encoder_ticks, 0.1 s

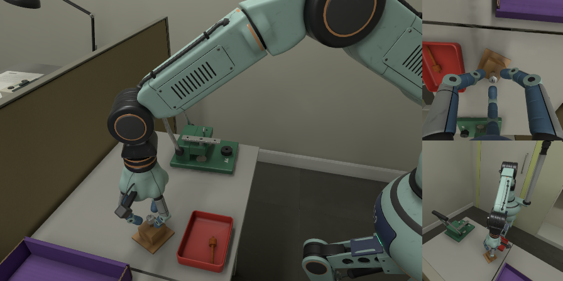R joints -19 42 72 -5 55 48, 558 201 69, 1 0 -100, 90 -44 1, 33, tips 0 -24 147, 21 12 146, -21 13 146. Torso joints 162. Base. Camera 325 568 557, 21 -79 -57, -97 -26 0
1828,2527,2865,1992,2677,2593,33,0,-24,147,21,12,146,-21,13,146,162,0,0,2048

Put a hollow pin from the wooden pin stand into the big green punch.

1829,2530,2866,1992,2673,2593,24,0,-19,147,17,10,146,-17,11,146,162,0,0,2048
